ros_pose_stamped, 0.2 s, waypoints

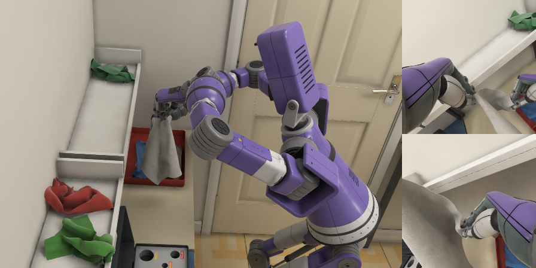R 564 -88 249, -7 85 -53, 100 9 1, 0, tips 16 42 126, 25 50 126, 3 45 124, -10 43 56. L 535 -18 404, 20 -2 -98, -98 -6 -20, 0, tips 15 -39 125, 25 -47 125, 3 -45 125, -10 -43 56. Base. Camera 242 1267 1305, 10 -80 -59, -98 -19 9
right_pose: {position: {x: 0.5639, y: -0.0880, z: 0.2492}, orientation: {x: -0.588, y: -0.647, z: -0.333, w: 0.354}}
right_gripper: {position: 0.0000}
right_thumb: {thumb_x: 0.0157, thumb_y: 0.0417, thumb_z: 0.1255}
right_index: {index_x: 0.0248, index_y: 0.0501, index_z: 0.1257}
right_middle: {middle_x: 0.0029, middle_y: 0.0446, middle_z: 0.1242}
right_ring: {ring_x: -0.0098, ring_y: 0.0428, ring_z: 0.0555}
left_pose: {position: {x: 0.5346, y: -0.0178, z: 0.4035}, orientation: {x: -0.723, y: 0.684, z: -0.079, w: 0.064}}
left_gripper: {position: 0.0000}
left_thumb: {thumb_x: 0.0149, thumb_y: -0.0391, thumb_z: 0.1248}
left_index: {index_x: 0.0247, index_y: -0.0475, index_z: 0.1248}
left_middle: {middle_x: 0.0032, middle_y: -0.0454, middle_z: 0.1246}
left_ring: {ring_x: -0.0099, ring_y: -0.0428, ring_z: 0.0555}
base: {forward: 0.0000, left: 0.0000, turn_left: 0.000}

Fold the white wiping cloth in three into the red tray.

right_pose: {position: {x: 0.5659, y: -0.1020, z: 0.2598}, orientation: {x: -0.602, y: -0.660, z: -0.311, w: 0.323}}
right_thumb: {thumb_x: 0.0167, thumb_y: 0.0634, thumb_z: 0.1172}
right_index: {index_x: 0.0210, index_y: 0.0396, index_z: 0.1218}
right_middle: {middle_x: 0.0046, middle_y: 0.0382, middle_z: 0.1203}
right_ring: {ring_x: -0.0098, ring_y: 0.0423, ring_z: 0.0558}
left_pose: {position: {x: 0.5372, y: -0.0272, z: 0.4035}, orientation: {x: -0.721, y: 0.686, z: -0.081, w: 0.060}}
left_thumb: {thumb_x: 0.0170, thumb_y: -0.0587, thumb_z: 0.1174}
left_index: {index_x: 0.0210, index_y: -0.0395, index_z: 0.1213}
left_middle: {middle_x: 0.0049, middle_y: -0.0389, middle_z: 0.1209}
left_ring: {ring_x: -0.0099, ring_y: -0.0419, ring_z: 0.0562}
base: {forward: 0.0001, left: -0.0001, turn_left: 0.000}
